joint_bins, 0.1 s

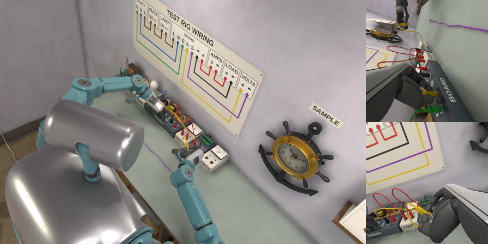R joints 53 18 -71 105 -3 -57 128, 534 83 146, 30 81 -50, 94 -34 0, 1, tips 18 34 106, 19 56 108, 7 45 64. L joints 76 51 -85 52 140 -50 -119, 627 364 66, 50 -3 -87, -10 99 -10, 0, tips 10 -36 124, 17 -58 127, 7 -45 63. Torso joints 297. Base. Camera -79 -393 1136, 52 44 -73, 75 -65 13

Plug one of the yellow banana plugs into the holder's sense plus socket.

128 133 130 130 130 134 127 1 128 128 128 128 128 128 128 128 128 128 128 128 129 128 128 128 4 128 129 128 128 128 128 128 128 128 128 128 128 128
